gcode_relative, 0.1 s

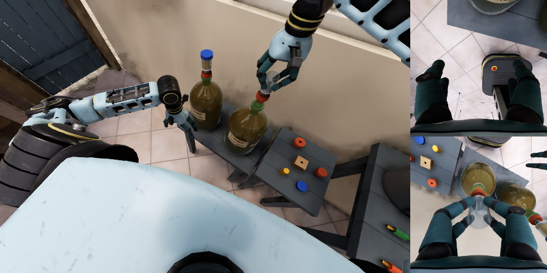R 484 -12 367, 2 1 -100, -21 98 1, 12, tips 19 -14 130, 19 15 131, -19 17 131, -19 -16 131. L 350 258 120, 0 0 -100, 0 -100 0, 112, tips 19 66 131, 19 -66 131, -19 -66 131, -19 66 131. Base. Camera 110 28 653, 41 19 -89, 42 -91 0

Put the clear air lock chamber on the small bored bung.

T1 G91 G1 X-1.0 Y0.3 Z-5.0 A0.0 B0.0 C0.0 S0.5
